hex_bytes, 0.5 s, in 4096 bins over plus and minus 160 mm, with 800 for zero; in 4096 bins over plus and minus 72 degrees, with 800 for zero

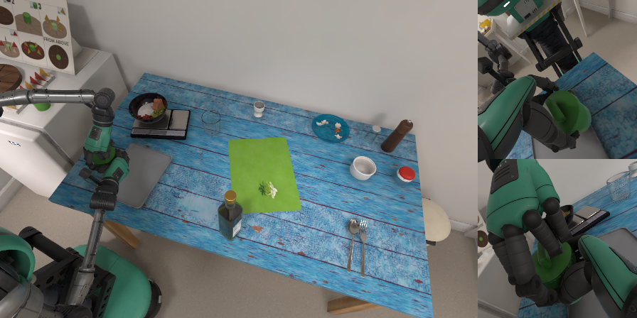R -462 832 538, -68 40 61, 66 -2 75, 63, tips 15 4 124, 21 81 125, 4 83 125, -13 84 121, -28 88 110. L -459 792 530, -5 100 6, 37 -4 93, 93, tips 15 7 124, 24 -100 125, 7 -102 125, -10 -39 64, -21 -39 59. Base. Camera 923, 3 84 55, 100 -3 0

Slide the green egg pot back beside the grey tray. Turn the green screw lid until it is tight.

8008008008008008007FA80080080080080080080080080080080080080080080080080080080080080048F8017518077FD8908048048148018007F680D800800800800800800
